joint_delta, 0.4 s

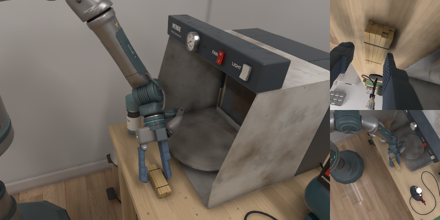R joints -27 71 80 -72 41 134, 697 159 24, 45 -47 -76, 71 70 -1, 56. Torso joints 306. Camera 854 -285 554, -30 79 -54, 92 38 4

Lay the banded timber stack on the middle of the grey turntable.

R502509498484494513500
